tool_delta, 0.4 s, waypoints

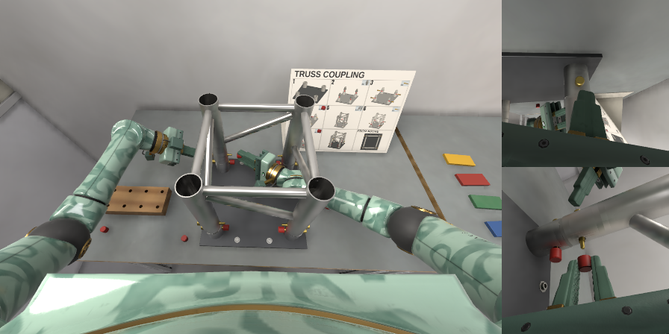R -31 543 397, -80 10 59, 0 -99 17, 17. L -182 542 403, 72 67 18, 1 -27 96, 0. Base. Head 0 57. Camera 635, 0 84 54, 100 0 0

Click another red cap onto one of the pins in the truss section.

R509500516500500500483 L488501513501501501501 B500500500
